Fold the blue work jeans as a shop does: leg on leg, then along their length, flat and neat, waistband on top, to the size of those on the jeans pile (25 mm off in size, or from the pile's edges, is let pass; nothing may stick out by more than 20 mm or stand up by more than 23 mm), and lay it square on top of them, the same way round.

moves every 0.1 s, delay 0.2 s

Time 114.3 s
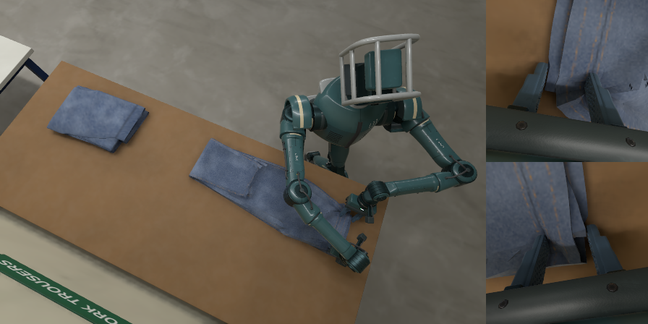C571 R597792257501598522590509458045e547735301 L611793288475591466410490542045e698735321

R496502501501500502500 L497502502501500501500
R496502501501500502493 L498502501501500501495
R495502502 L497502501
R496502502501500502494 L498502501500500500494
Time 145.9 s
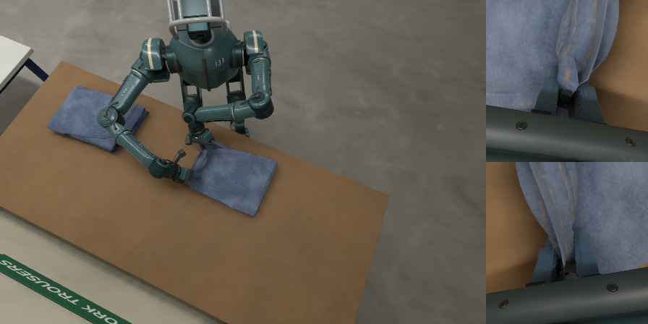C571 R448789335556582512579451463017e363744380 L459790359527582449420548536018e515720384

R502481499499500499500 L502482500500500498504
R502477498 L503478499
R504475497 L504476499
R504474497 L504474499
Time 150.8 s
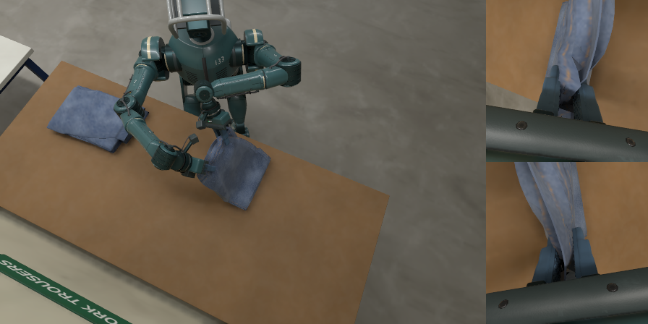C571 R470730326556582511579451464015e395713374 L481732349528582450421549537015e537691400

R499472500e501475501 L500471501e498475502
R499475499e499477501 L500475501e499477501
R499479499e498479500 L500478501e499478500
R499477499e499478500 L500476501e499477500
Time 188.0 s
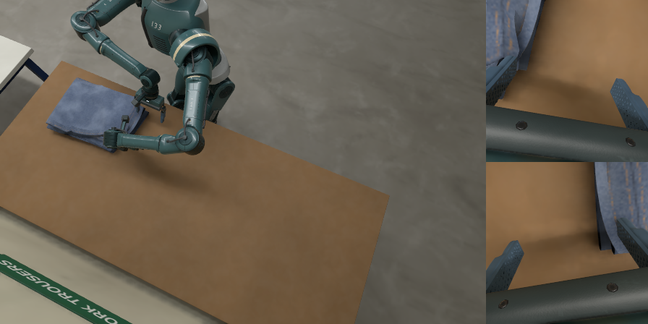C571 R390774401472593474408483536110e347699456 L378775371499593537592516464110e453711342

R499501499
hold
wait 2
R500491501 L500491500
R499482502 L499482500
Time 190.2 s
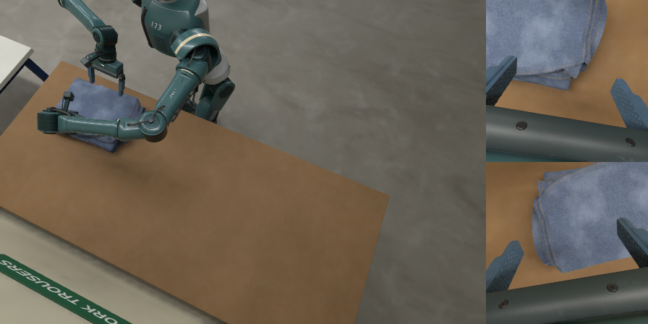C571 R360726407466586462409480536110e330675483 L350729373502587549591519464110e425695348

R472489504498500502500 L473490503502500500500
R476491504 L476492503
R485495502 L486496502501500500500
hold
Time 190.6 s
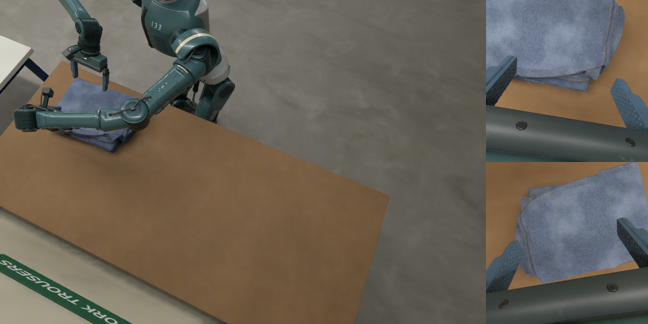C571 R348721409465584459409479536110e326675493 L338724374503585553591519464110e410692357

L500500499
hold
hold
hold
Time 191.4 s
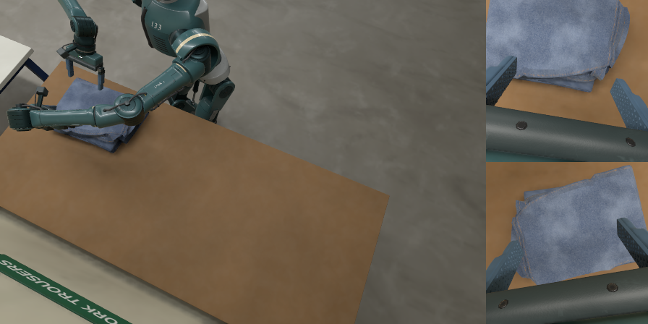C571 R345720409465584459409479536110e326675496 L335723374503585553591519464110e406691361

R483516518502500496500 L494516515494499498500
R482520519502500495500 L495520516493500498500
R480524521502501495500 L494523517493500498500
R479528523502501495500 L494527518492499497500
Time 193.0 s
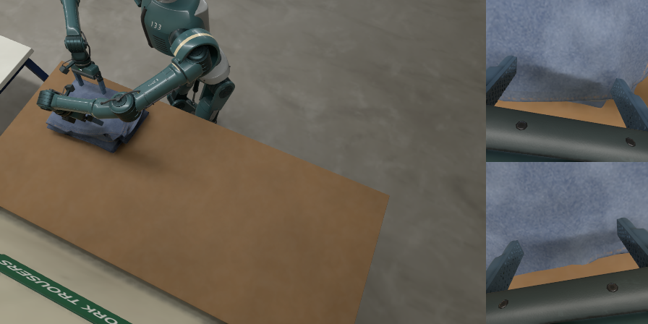C571 R325765430488594468407500536110e319700521 L330765391514598517593493464110e396703371

R500519500 L500518499
R501517500 L500516500
R500513500 L500513500
R500510500 L500510500
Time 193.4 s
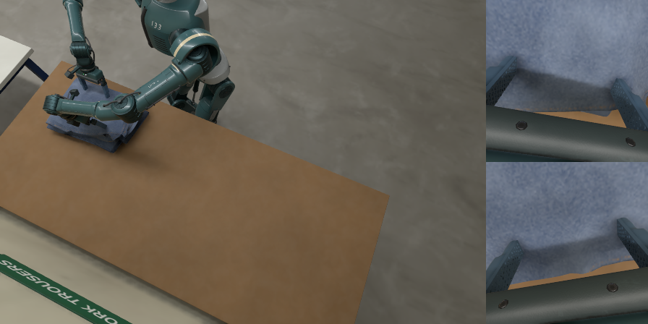C571 R325773430488594468407500537110e319705520 L330772391514598517593493464110e396707372

R500507500 L500508500
R500505500 L500507500
R500505500 L500506500
hold
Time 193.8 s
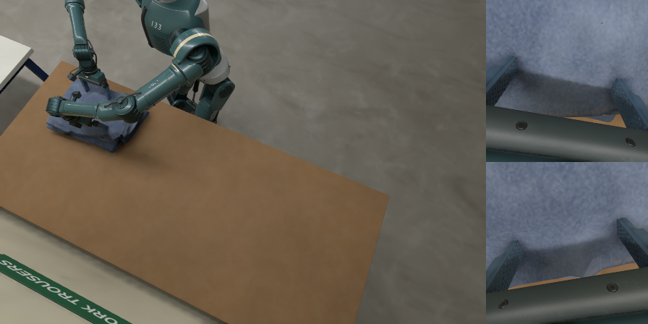C571 R325776430487594468407500537110e319707520 L330775391514598517593493464110e396709373

R500504501
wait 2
R500503501
R500502500 L499504499
R499502500 L498504499500501500500
R497502500501501499500 L497504499
R496502500 L496504499500501500500
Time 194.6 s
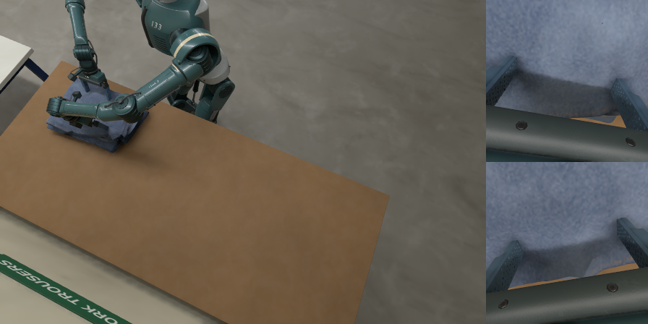C571 R325776430487594468407500537110e320707520 L330776391514598517593493464110e396709373

R496503500500501500500 L494504499500501500500
R495503499500501500500 L493504499500501500500
R494503499 L494503499500501500500
R494502499500501500500 L494503498500501500500
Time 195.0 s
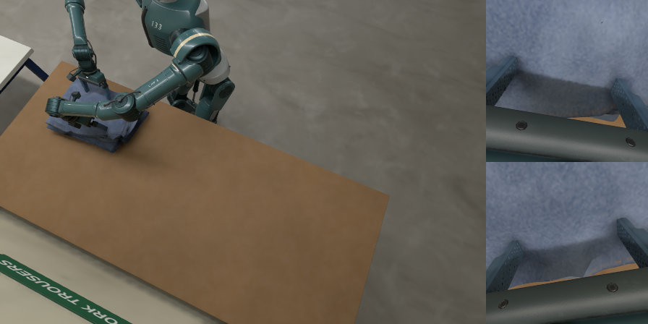C571 R324776430487594468407500537110e320707520 L328776391514598517592493462110e394709375

R494502499500502500500 L493504498500501500500
R494503500 L494504499
R494503500 L495503499
L496503499
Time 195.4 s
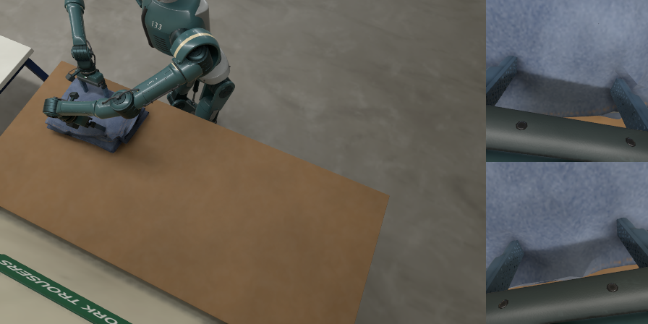C571 R323776430487594468408500539110e320707520 L326776390514598517592493461109e392709378

R495503500 L497503499500501500500
hold
hold
L498503500
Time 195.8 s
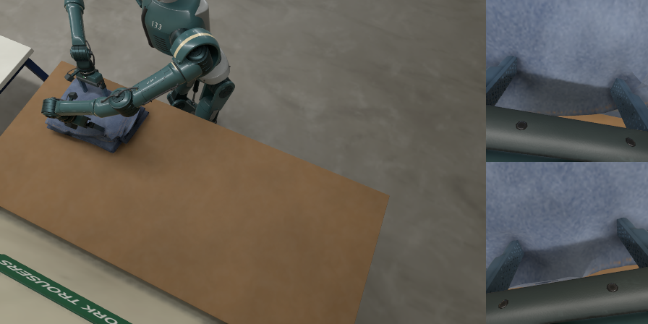C571 R322776430487594468408501539110e320707520 L325776390514598517591494460110e391709380

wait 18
R497503500
hold
hold
hold
hold
hold
hold
hold
hold
hold
hold
hold
hold
hold
hold
hold
hold
hold
R497501500 L499501500
R497499500 L499499500
R497494500 L499495500
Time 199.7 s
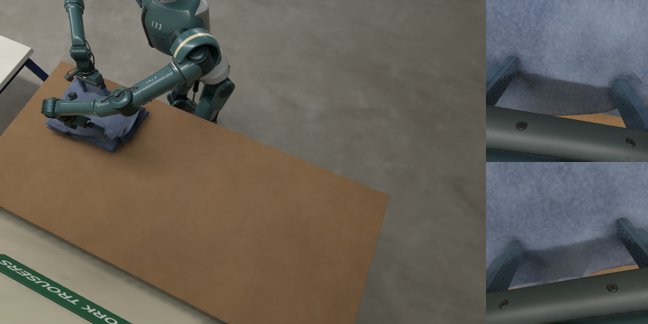C571 R322776430487594468408501539110e320707520 L325776390514598517591494460110e391709380

R498489499 L499490500
R499485499500501500500 L499485500
R499481499e499488501 L500482500
R500478500e499485502 L501480500
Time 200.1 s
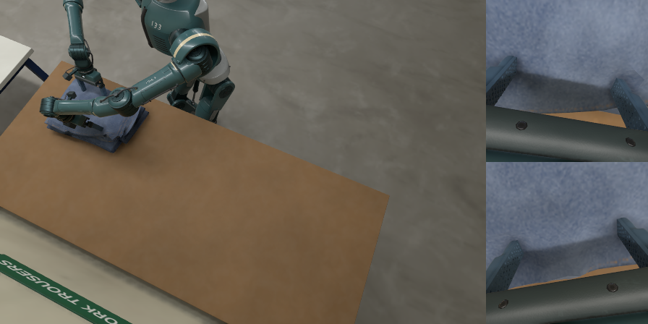C571 R321774430487594468408500539110e319706520 L325774390514598517591493460110e391708379

R501476500 L501478499
R501473499 L501475499
R501469498500500501500 L501471500
R502466498499500503500 L501468501503501501500
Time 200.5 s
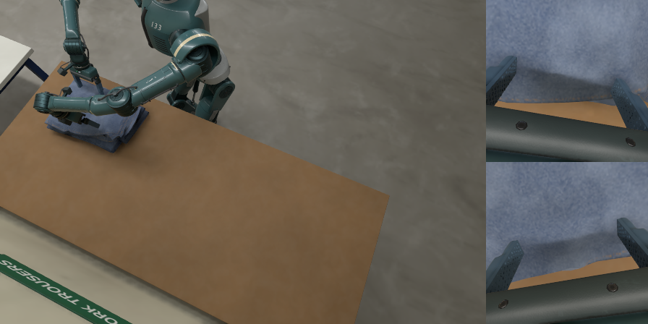C571 R321765430487594469408500540110e319701520 L325766390514598517591493460110e392704377

R503463497498499505500 L502465501506501502500
R504459495498498507500 L503461501509502503500
R506456493498498508500 L503458502511503504500
R508455491497498509500e503474493 L504456503512504504500
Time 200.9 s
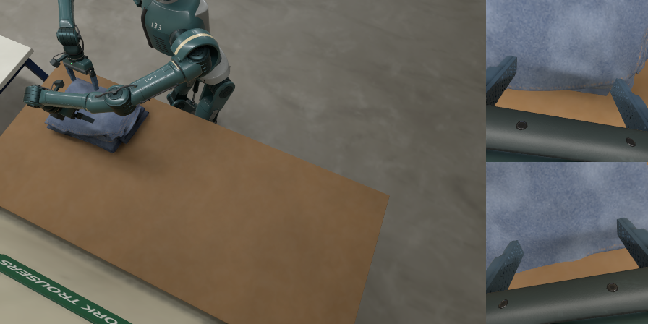C571 R322751429483593467408497539110e319695521 L325752390513597520591496459110e393698375

R510455489497498509500e503475491 L505456503512503504500
R513456487497499509500e504475486 L505456503512503504500
R515457486497499508500 L506457502512503503500
R515460486497498508500 L506460503511503503500
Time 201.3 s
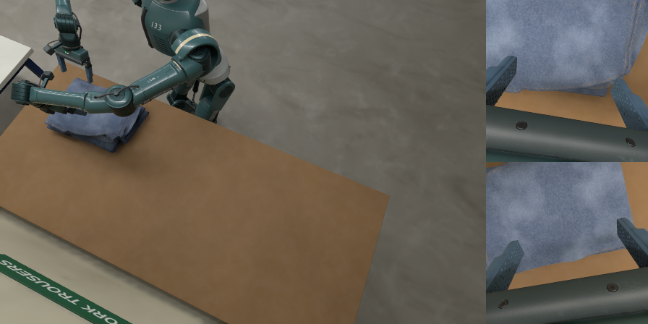C571 R325732425473589463408487537110e320685518 L327734391508593536589509455110e397692371

R515462486498498507500 L506463503510503503500
R514466486498499507500 L506466502509503503500
R514470487498499506500 L506469502509503503500
R513475488498499505500 L505473502508502503500
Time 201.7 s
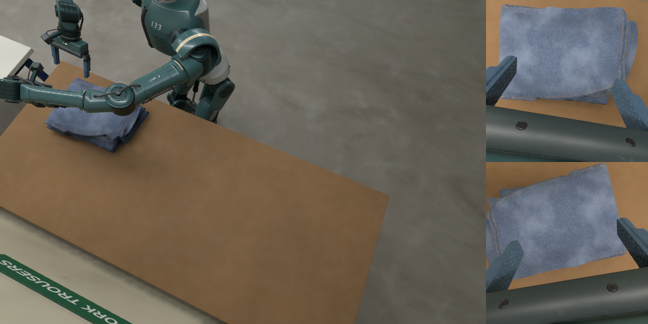C571 R332715420464584459409478535110e323675512 L329717392505587550586521454110e399687369

R512478489498499504500 L505477502506502502500
R511481490498499504500 L504480501505501501500
R509484492499499504500 L504482501505501501500
R505490495 L503489501
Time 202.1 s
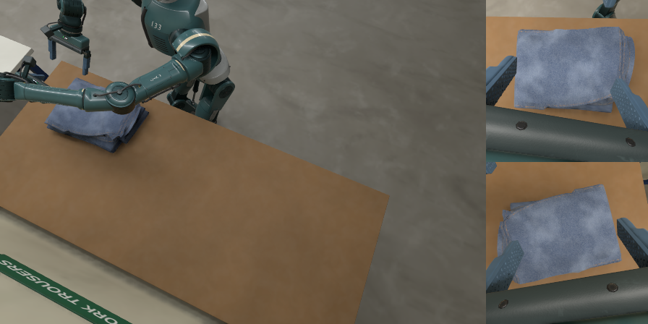C571 R337704415458579456411472535110e326669505 L331705393504581559583530454110e400684368

R502496498
hold
hold
hold
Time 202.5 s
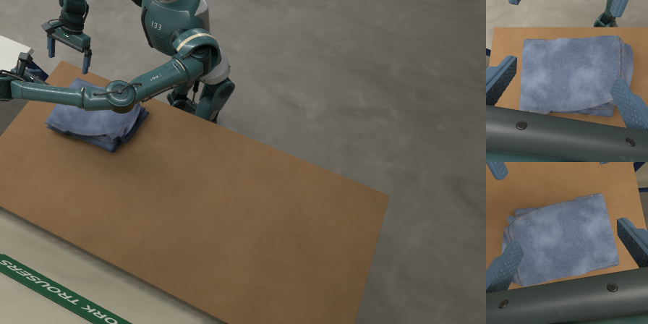C571 R340699413455577455411469535110e328666503 L333700393503578562583533454110e401683368

hold
R497507504500500499500 L498507501498500500500
R493514507501500497500 L497514502496499499500
R490518510501501496500e494510512 L497519503495498498500
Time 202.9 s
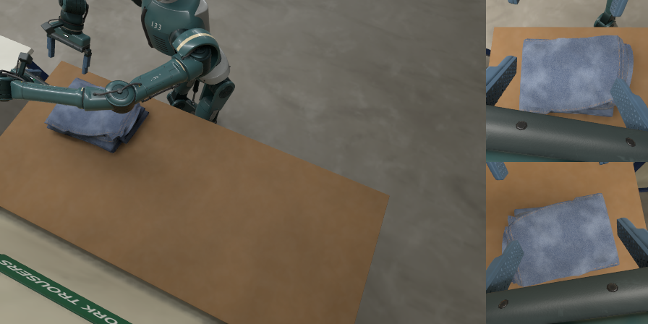C571 R340699413456577455411469535110e328666503 L333700393503578562583533454110e401683368

R490520511501501496500e495509513 L497521502495498498500
R490523512502500496500 L497524502494498498500
R488526513502500495500 L496527502493497497500e501505499
R487530514502501494500 L496531503492497497500
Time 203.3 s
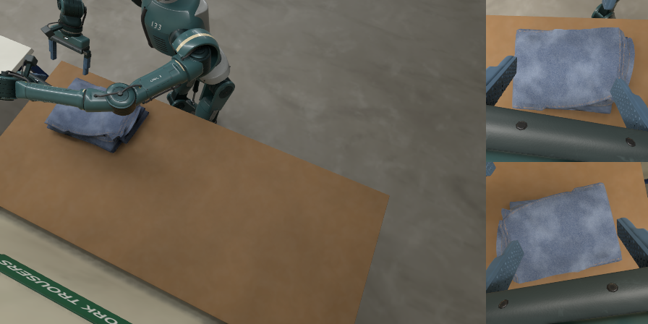C571 R336707417459580456410473535110e325669507 L331708394504582556585527454110e401685368

R487534514502501493500 L496533503492497497500
R488537514503501493500 L496537502491497497500
R488540515503501493500 L496540502490497497500
R489542514503501492500 L497541502489496496500
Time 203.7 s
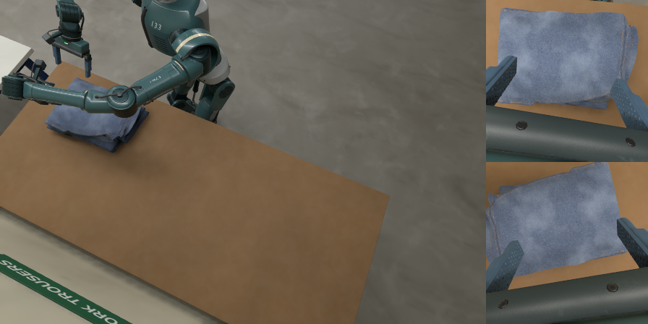C571 R331720422467585459408481535110e322677514 L330721395506588547588518455110e400688367

R490542512503501492500 L498541501489496496500
R492542510503501492500 L498541500489496496500
R494542508503500493500e498519508 L498541499489497497500
R496539507503500493500e499516503 L499537499490497497500
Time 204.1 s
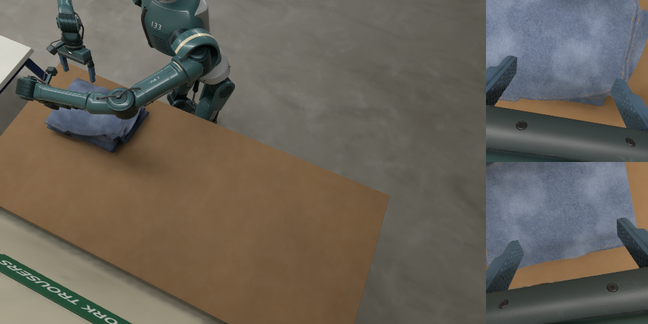C571 R326738428476590464407490536110e320687520 L329739396509594533591506458110e398693369

R498536505502501493500e499516503 L500534499491497497500
R500533503502501494500e499516501 L500531498493497498500
R500530501501501496500e499515499 L500529499495498498500
R501526500501500498500e499510497 L500525499
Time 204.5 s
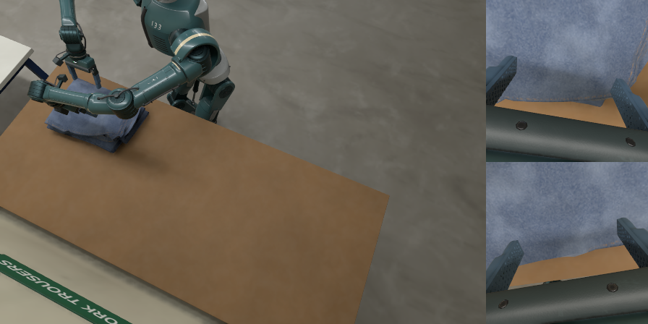C571 R325754430485593467407498536110e319695522 L328754396513597520592496462110e396698371

R500523500e500509498 L500521500e499507502
R500520500 L501518499e501507500
R501519501 L500517500
R500519500 L500518500
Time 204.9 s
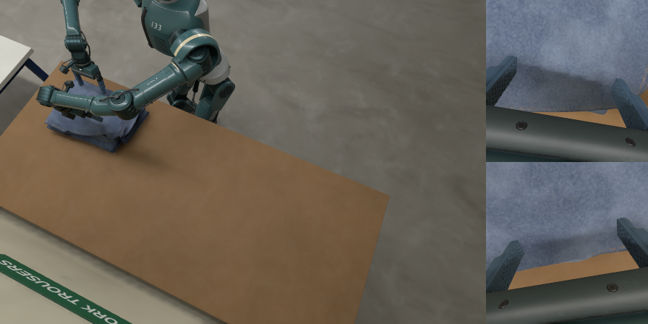C571 R324765430488594468407500537110e319700521 L328765395514598517593493463110e395703373

R500520500 L500519500
R500516500 L500516500
R501512500 L500513500
R500509500 L500509500
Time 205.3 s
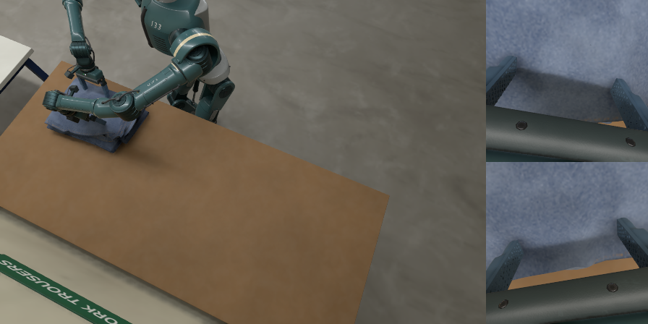C571 R325773430488594469407500537110e319704520 L329772395514597517593493463110e395706374

R500507500 L500508500
R500505500 L500507499
R500505500 L500506499
hold
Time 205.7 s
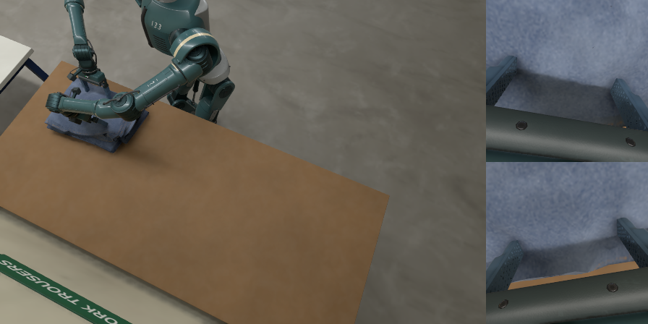C571 R325776430487594468407500537110e319706520 L329775395514598517593493463110e394708375

hold
L500504499
R499502501 L499504499
R498502501 L498504499
R496503501 L496504499
R495503501500501499500 L495504500499501500500
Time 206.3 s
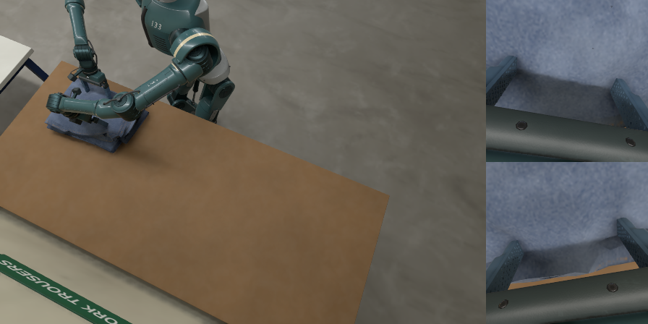C571 R325776430487594468407500537110e319707520 L328776395514598517593494463110e394709375

R494502501 L494504500
R493502501501501500500 L493504500500501500500
R492503501501502500500 L493504500
R493503501 L493504500
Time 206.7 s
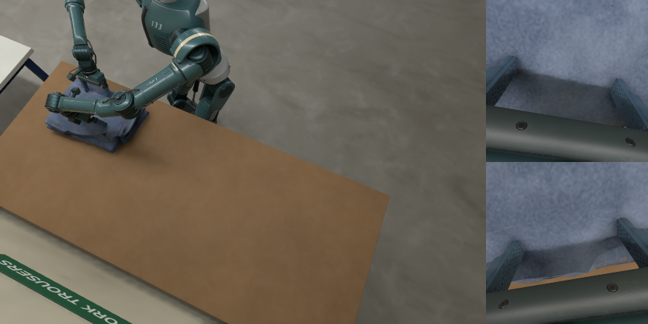C571 R324776430488594468407501537110e320707520 L327776395514598517592493462110e393709377

R493502501 L493503500500501500500
R492502501 L493503500
R492503501500501500500 L494504500
L496504500
